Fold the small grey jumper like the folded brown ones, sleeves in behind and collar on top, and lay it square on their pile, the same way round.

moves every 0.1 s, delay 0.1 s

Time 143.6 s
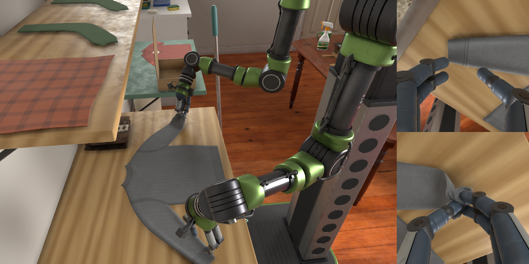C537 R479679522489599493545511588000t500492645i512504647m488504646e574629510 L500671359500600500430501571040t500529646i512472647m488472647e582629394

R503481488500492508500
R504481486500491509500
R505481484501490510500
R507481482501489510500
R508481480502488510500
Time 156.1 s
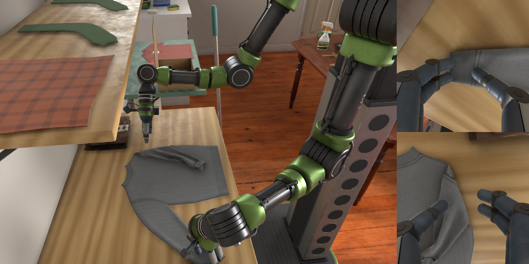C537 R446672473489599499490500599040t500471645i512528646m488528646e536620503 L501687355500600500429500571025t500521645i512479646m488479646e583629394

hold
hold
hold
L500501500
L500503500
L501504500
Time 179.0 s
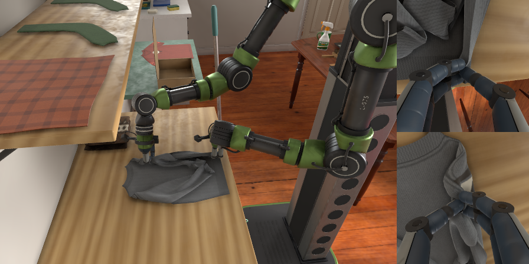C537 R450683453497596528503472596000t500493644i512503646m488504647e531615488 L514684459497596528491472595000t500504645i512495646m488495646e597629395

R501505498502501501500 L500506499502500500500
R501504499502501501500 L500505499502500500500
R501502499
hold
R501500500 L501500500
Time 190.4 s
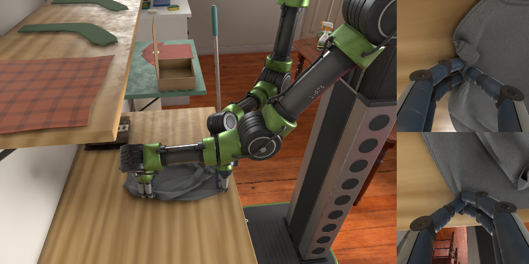C537 R518688419499600500490500599000t500493647i512507647m488507647e573629503 L455688413500600500514500599002t500513645i512494648m488495648e537614398

Rt500526485i500482490m500483491 Lt500483492i500514492m500516492
Rt500534478i500476486m500476486 Lt500473485i500521487m500523486
Lt500471483i500524486m500525485
Rt500531479m500477487
Li500523487
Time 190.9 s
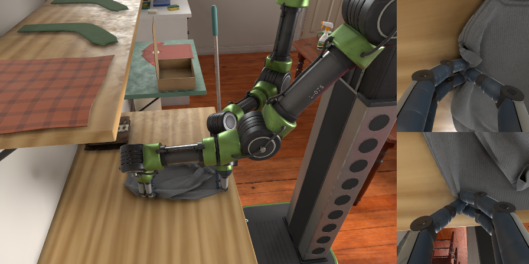C537 R518689420500600499490500599000t500495645i512505646m488506646e573629503 L455688414500600500514500599000t500511644i512497646m488498647e537614398

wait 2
R501498501 L501499501500499500500
R501494502 L501496502500498500500
R501491503 L500492503500497500500
R501489504 L500490504500497500500
R502489505501500499500 L500489504500497500500
R502489505 L500489504500496500500
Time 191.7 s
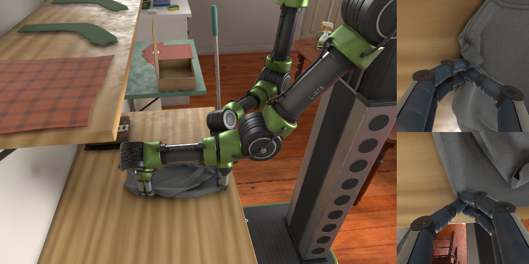C537 R518686421500600500490500599000t500496645i512505646m488505646e573629503 L455686414500600500511500599000t500511644i512497646m488498647e538614398

R501490505 L499489505500495501500
R501491505 L499490505500495501500
R501491506499500500500 L499490506499495500500
R501491508498500500500 L499490507498494500500
R501491509496500500500 L498490509496493500500
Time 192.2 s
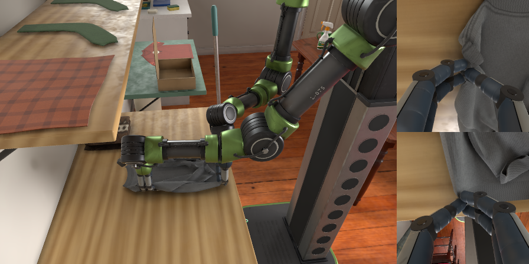C537 R518682423501600500490500599000t500496645i512505646m488505646e574629504 L455682416500600499504501600000t500511644i512497646m488498647e540615399

R501491510494500500500 L499490510494492500500
R501493510493500499500 L499492510493492500500
R501495510493500499500 L499494510493492500500
R500497509493501499500 L499497510493492500500
R500500509493501500500 L498499509492492500500
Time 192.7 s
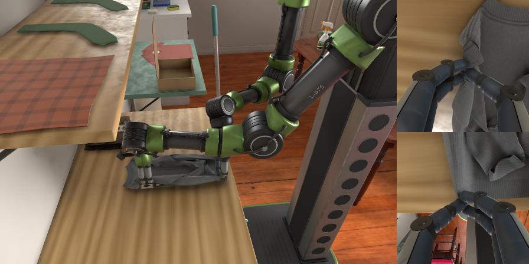C537 R518679426501600491490509599000t500496645i512505646m488505646e578629508 L454679420501600491493509599000t500511644i512497646m488498647e541616402

R500503509492500500500 L499501509492493501500
R500505508492500499500 L499503509492493501500
R500506507492500499500 L500504508492494501500
R500506506493500499500 L500504507493494501500
R501507506494500499500 L500504505494496501500
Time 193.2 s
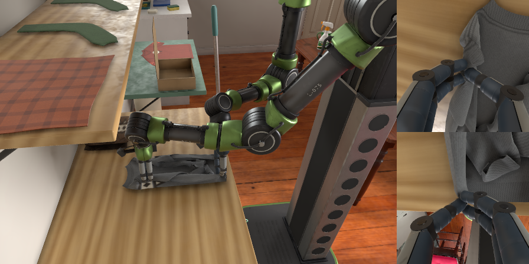C537 R518680430502598480491521597000t500496645i512505646m488505646e582629512 L453680423502598479482521596000t500511644i512498646m488498647e541616405

R501507504495500500500 L500505504495497501500
R501507503496500500500 L500506503495497500500
R501508502496500500500 L501506504496497500500
R501508502 L501506503496498500500
R501508502497500499500 L501507502497499500500
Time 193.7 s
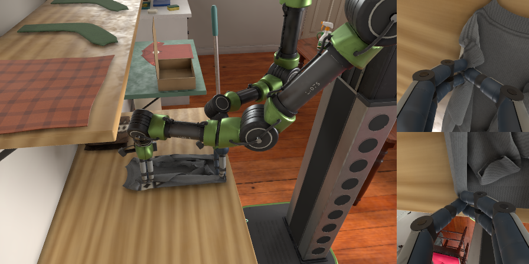C537 R518683431503596473491528596000t500496645i512505646m488505646e584629513 L453682425503596472477528593000t500511644i512498646m488498647e540615408

R500508502497500500500 L501507501497499501500
R500508501 L501507501
hold
hold
R501500500
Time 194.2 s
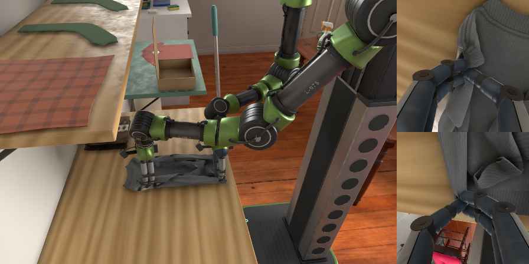C537 R517687431503595470491530595000t500496645i512505646m488505646e585629513 L453685425503595469476530592000t500511644i512498646m488498647e540615409

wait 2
R501500498 L501500499
R501500497 L501500497501501499500
R501500495501500500500 L502500495
R502501495 L502499494502502499500
R502501494502499500500 L502500495
R501501494 L502500495502502500500
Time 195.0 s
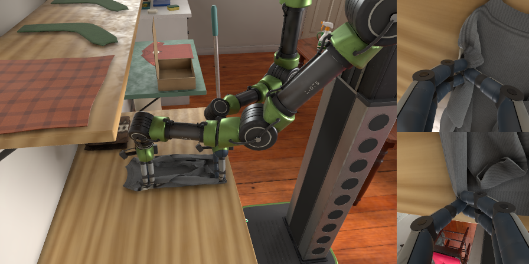C537 R517687430503595470491530595000t500496645i512505646m488505646e584629513 L453685424503595470478530593000t500511644i512498646m488498647e540615408

R501500494 L502500495
R501500495501500500500 L502499495501501500500
L501499497
hold
hold
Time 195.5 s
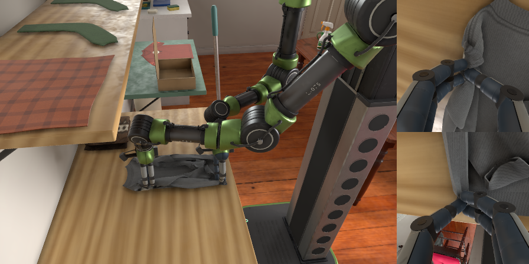C537 R518687428503596472490528595000t500496645i512505646m488505646e583629512 L454685422503596472480528594000t500511644i512498646m488498647e540615407

hold
R501500502500500501500t500525483i500481489m500481489 L500499502t500476487i500518489m500520488
R500500504t500509493i500494496m500494496 L500499504500501500500t500489495i500504496m500506495
R500499505t500492499i500508500m500507500 L500499505t500503501i500490500m500490499
R500499504t500486501i500512501m500511501 L500499505501501500500t500507502i500486501m500486500
R501498503t500485501i500513501m500513501 L500498504501500500500t500510503i500486501m500486500
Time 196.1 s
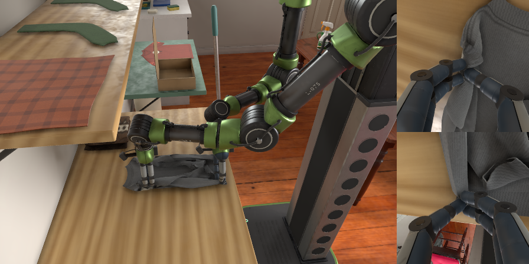C537 R517687429503596472490528596000t500494644i512506645m488507645e583629513 L453685423503596472480528594000t500510643i512494646m488495646e540615407

R501498502i500509501m500509501 L500498503t500508502m500489501
R501497502501500500500t500497500i500503500m500503500 L501497502t500503500i500497500m500496500
R501496502 L501496501501500500500m500500501
R500495501502500501500t500503499i500498499m500498499 L501495501t500499500m500502500
R500495501t500506498i500495498m500495498 L501495501502500500500t500499500i500501500
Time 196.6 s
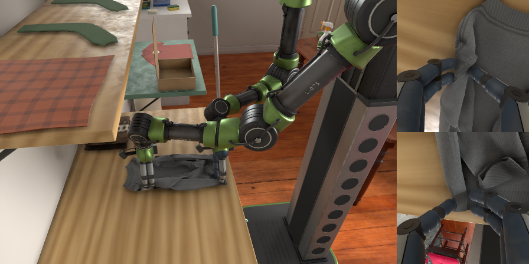C537 R517686430503596473490527596020t500481645i512518647m488518647e584629513 L453685425503596473480527594020t500519645i512482647m488481647e539615408

R501493501502500501500t500508497i500493498m500493498 L501493501502500501500
R501490501503500502500t500500501i500500501m500500501 L500490500503500502500
R501486500504501503500t500496502i500503502m500503502 L500486500504501503500
R500483500505501504500 L500484500505501504500
R500480500506501505500 L500481499506502505500
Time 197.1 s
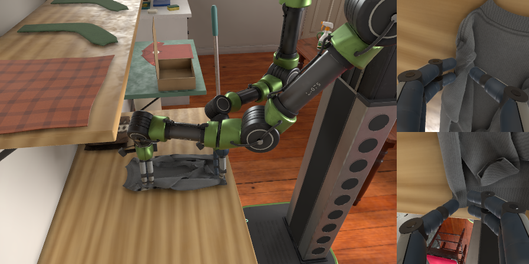C537 R517683431500597476490523597013t500485645i512515646m488515646e584629513 L453681425501597477480523595018t500518645i512483647m488483647e541616407

R500479500506500505500i500501500m500501500 L500481499506502505500
R500484500505500504500 L500485499
hold
R501497500 L501497500501500501500
hold
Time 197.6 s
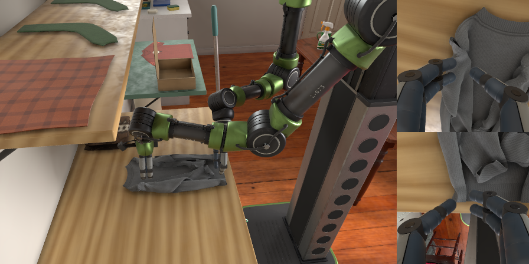C537 R517676431495599484489516598018t500482645i512517647m488517647e583629513 L452675425495599483481515597018t500518645i512483647m488483647e544618405

hold
hold
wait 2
R492496512502500502500 L499499499501500500500
R483493523504501503500 L497498498502501500500
R474490533506501504500 L495497497503501500500
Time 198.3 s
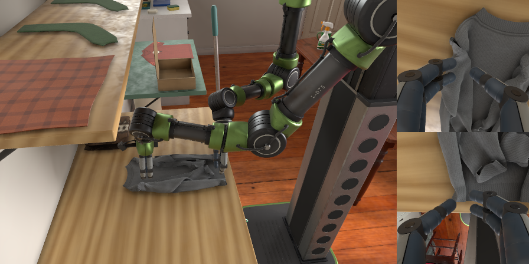C537 R516676431494599484489515598018t500482645i512517647m488517647e583629513 L452675425495599484481514597018t500518645i512483647m488483647e544618405

R471489535507501504500 L495497497503501500500
R469489535507501504500 L495497496503501500500
R467490533507501504500 L495497496503502500500
R465492531506500503500 L494497497504502500500
R462493527505500503500 L494497497
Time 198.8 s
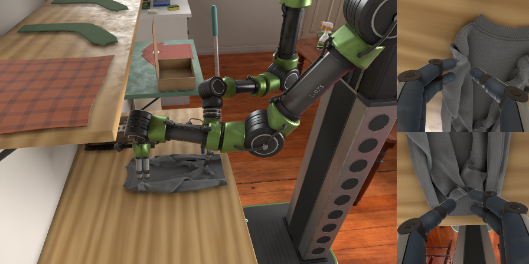C537 R504671446488599493490506599018t500482645i512517647m488517647e582629511 L450674424495599489483510598018t500518645i512483647m488483647e542617404

R460495523504500502500 L494498497503501500500
R458497519 L494498497503501500500
R455498515 L494499497503501499500
R452499512501500500500 L494498498503501499500
R449500510501500499500 L494498498502502499500
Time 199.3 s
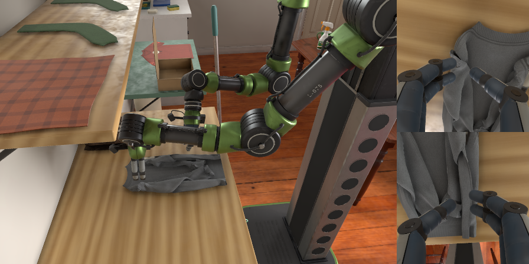C537 R486670456486599498490501599018t500482645i512517647m488517647e571629506 L447674422495600494485506599018t500518645i512483647m488483647e539615402

R447500508 L494499499502502500500
R448501506500500498500 L494499499502501500500
R450501503 L494500499502501500500
R454501501500500498500 L495500499502501499500
R459501499501501498500 L495500499
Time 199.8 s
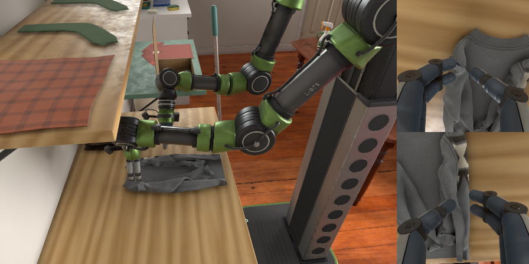C537 R464670459489599498490501599018t500482645i512517647m488517647e551625501 L444673422496600497487503599018t500518645i512483647m488483647e535612402

R463502497501501498500 L494499499501501499500
R466503496501500498500 L495500499501501499500
R469504496500500497500 L495501500501501498500
R471504496500500497500 L496501500
R474505497500500496500 L496501500501501499500
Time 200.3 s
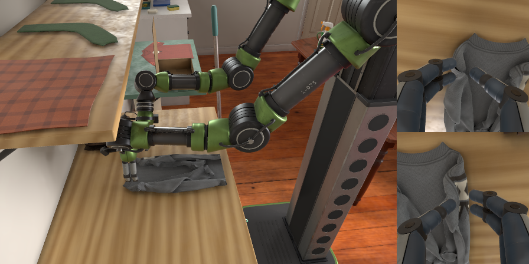C537 R447672458493600499490500599018t500482645i512517647m488517647e534618497 L441674422498600499488501599018t500518645i512483647m488483647e531609401

R476505497500500497500 L496501499501501499500
R479505497500500496500 L496501499501501499500
R482505496500500497500 L497501499
R488503497500500498500 L499501500500500499500
hold
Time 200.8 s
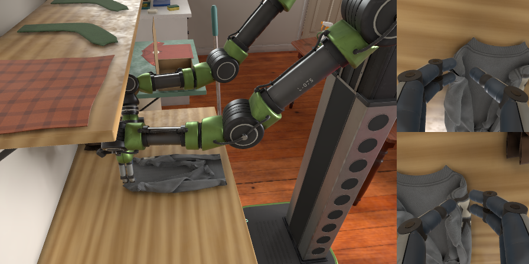C537 R437675457499600499490501600018t500482645i512517647m488517647e519608495 L439675421500600500490500599018t500518645i512483647m488483647e527606401

hold
hold
hold
L501499500
hold
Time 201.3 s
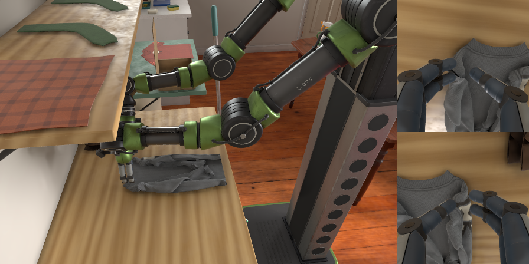C537 R435675456500600499490501600018t500482645i512517647m488517647e517606494 L439675421500600500490500599018t500518645i512483647m488483647e526605401

L506499497502500500500t500502500i500498500m500498500
L515498493505500501500
L525498488508500501500
L531497486510500501500
L534497486511500501500
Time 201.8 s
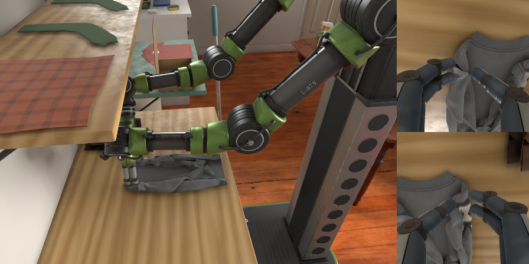C537 R435675456500600499490501600018t500482645i512517647m488517647e517606494 L443675419499600506490494599022t500520646i512481647m488481647e531609399

L534498487511500501500
L534499489511500501500
L534500491511501501500
L535501493511500501500
L537504495512500501500
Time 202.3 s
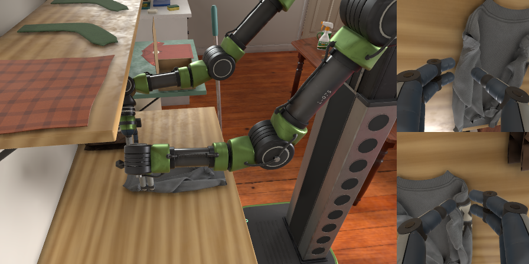C537 R435675456500600499490501600018t500482645i512517647m488517647e517606494 L458674414497598522490478597022t500520646i512481647m488481647e546619394

L539507497512500501500
L539510498512500501500
L536512500511500501500
L530513500509500501500
L522513501507500500500
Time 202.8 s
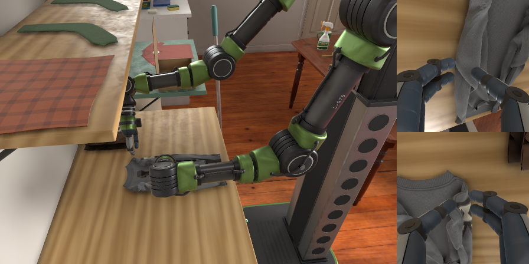C537 R435675456499600499490501600018t500482645i512517647m488517647e517606494 L473678414496592538491462592022t500520646i512481647m488481647e561625393

L514512501
L508511502
L505510504
L504510505
L503509506
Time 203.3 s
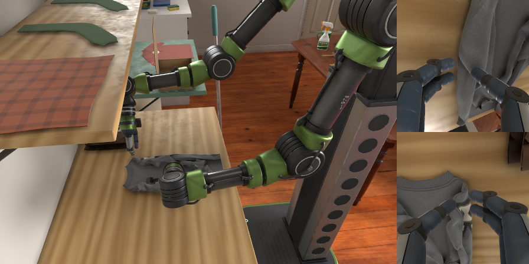C537 R435675456499600499490501600018t500482645i512517647m488517647e517606494 L478683414496590542490457590022t500520646i512481647m488481647e566626393

L502509506
L501508507
L501507506
hold
hold
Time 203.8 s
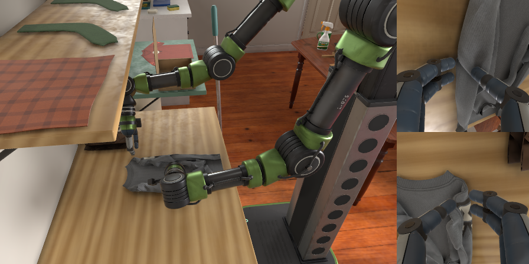C537 R435675456500600499490501600018t500482645i512517647m488517647e517606494 L478687417496590542490457590022t500520646i512481647m488481647e566626394

L501499501
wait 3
L501500501t500496500i500504500m500504500
L501500503t500495500i500505500m500505500
L500501504t500495500i500505500m500505500
L500501504t500495500i500505500m500505500
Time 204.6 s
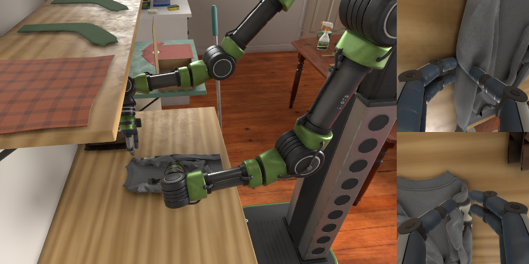C537 R435675456500600499490501600018t500482645i512517647m488517647e517606494 L478687417496590542491457590015t500517646i512484647m488484647e566626394

L500501504t500495500i500505500m500505500
L501501504t500495500i500505500m500505500
L501501504t500495500i500506500m500506500
L501501504t500495500i500506500m500506500
Lt500495500i500506500m500506500
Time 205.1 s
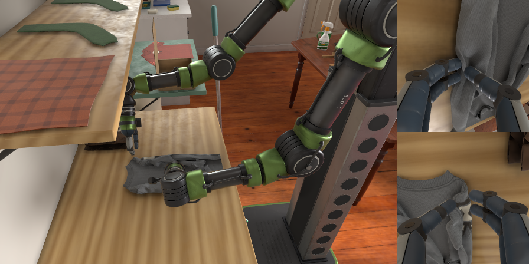C537 R435675456499600499490501600018t500482645i512517647m488517647e517606494 L478688419496591542490457590002t500510646i512491647m488491647e566626394

Lt500495500i500506500m500506500
Lt500494499i500507499m500506499
Lt500493499m500506499
Lt500486493i500512494m500510495
Lt500475485i500521489m500519490
Lt500467477i500528483m500526484
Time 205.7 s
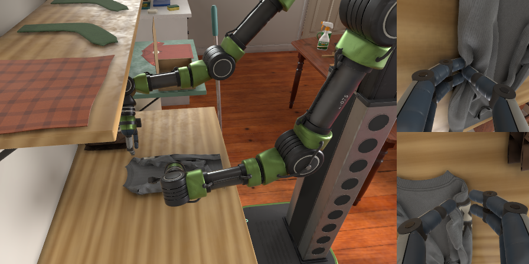C537 R435675456499600499490501600018t500482645i512517647m488517647e517606494 L478688419496590542490457590000t500507647i512494648m488496648e566626395

Lt500469479i500528484m500523486
Lt500471480
hold
hold
L501495501498500500500
L501491502497500500500
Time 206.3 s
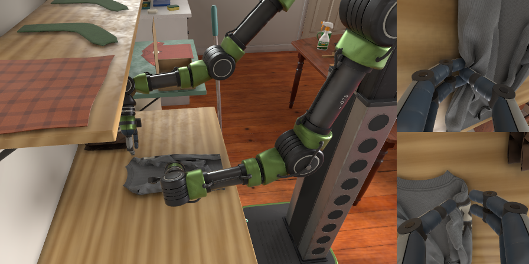C537 R435675456499600499490501600018t500482645i512517647m488517647e517606494 L478688419496590542491457590000t500503645i512495648m488501645e566626395

L501487503495500500500
L500486503494500500500
L500487504493500500500
L500488505492500500500
L500489507491500499500
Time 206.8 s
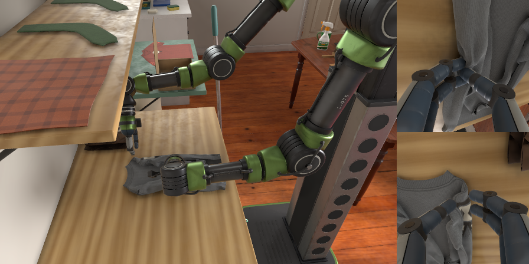C537 R435675456500600499490501600018t500482645i512517647m488517647e517606494 L478684420496593536491464593000t500503644i512495648m488502645e567627396

L500490509490500499500
L500491512488500499500
L500493514487500499500
L500494514486500499500
L499496514486500499500
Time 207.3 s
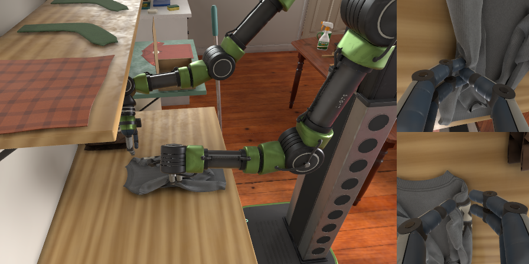C537 R435675456500600499490501600018t500482645i512517647m488517647e517606494 L478680424497598521490479597000t500503644i512495647m488502645e568627398

L499498514487500499500
L499500513488500499500
L500503512488500499500
L500504511489500499500
L500506510489500499500
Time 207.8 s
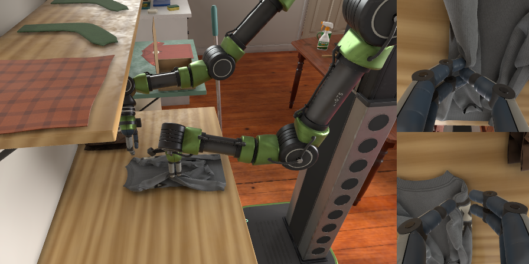C537 R435675456500600499490501600018t500482645i512517647m488517647e517606494 L477680429499600502490498599000t500503644i512495647m488502645e565626401

L500506509491500499500
L501504506493500499500
hold
hold
hold
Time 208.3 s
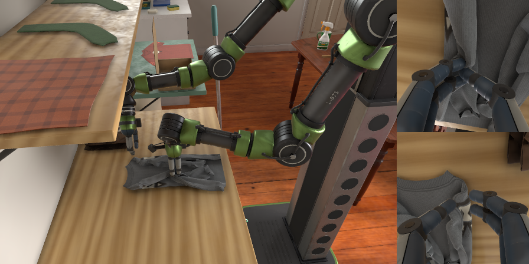C537 R435675456500600499490501600018t500482645i512517647m488517647e517606494 L477682432501599489490511599000t500503644i512495647m488502645e563626404

L501500500
L501502501499500500500
L501504502498500500500
L501505503497500500500
L501506503496500500500
L502506504496500500500
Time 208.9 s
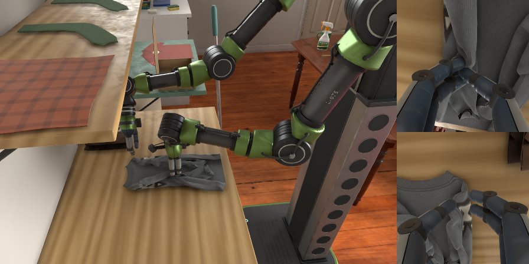C537 R435675456500600499490501600018t500482645i512517647m488517647e517606494 L477683432501599487490513599000t500503644i512495647m488502645e563625404

L502506503497500500500
L502504502498500500500
hold
hold
hold
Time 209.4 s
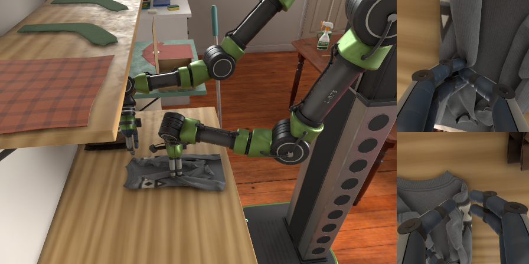C537 R435675456499600499490501600018t500482645i512517647m488517647e517606494 L477685433501599483490517598000t500503644i512495647m488502645e562625405

hold
hold
L501499501t500473482i500526485m500519488
Lt500483489i500516490m500509493
L501499502t500502498i500499497m500492500
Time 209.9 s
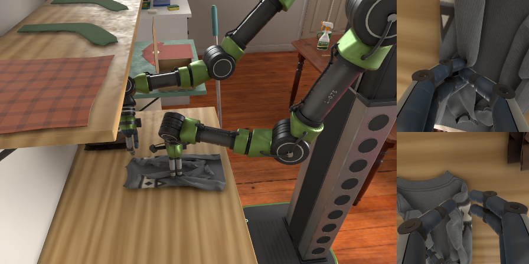C537 R435675456500600499490501600018t500482645i512517647m488517647e517606494 L477685433501599483490517598000t500503644i512495647m488501645e562625405

L500499502499500500500t500515501i500488499m500483501
L500498502t500518502i500487500m500483502
Lt500518502i500486500
L501497501t500507501i500494501
L501497501t500501500
